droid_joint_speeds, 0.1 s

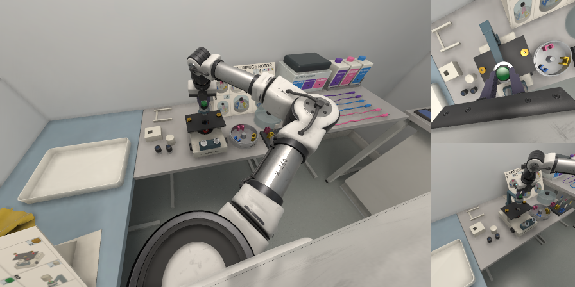R joints 64 102 -86 97 -93 79 49, 821 -146 1037, 34 -9 -94, -24 -97 0, 26. Torso joints 663. Base. Head -17 50. Camera 242 -23 1450, 61 -19 -77, -30 -95 0

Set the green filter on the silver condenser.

[0.03, -0.01, 0.02, 0.02, 0.01, -0.01, 0.00, 0.40, 0.000, 0.000, 0.000, 0.00, 0.00, 0.00]
